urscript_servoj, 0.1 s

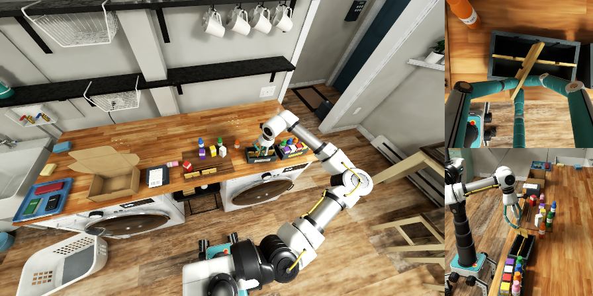R joints 123 64 -108 96 -86 89 -33, 551 -350 1175, 25 -7 -97, -45 -89 -5, 7, tips 0 -7 200, 10 6 200, -10 6 200. Torso joints 418. Camera 57 -23 1935, 59 -10 -80, -18 -98 0
servoj([2.1443, 1.1180, -1.8854, 1.6803, -1.5038, 1.5615, -0.5716])
rq_move(245)
set_thumb([0.000, -0.007, 0.200])
set_index([0.010, 0.006, 0.200])
set_middle([-0.010, 0.006, 0.200])
set_torso([0.418])

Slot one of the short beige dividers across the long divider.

servoj([2.1406, 1.2307, -1.8785, 1.6407, -1.5380, 1.5215, -0.9447])
rq_move(246)
set_thumb([0.000, 0.009, 0.194])
set_index([0.008, -0.006, 0.197])
set_middle([-0.008, -0.006, 0.198])
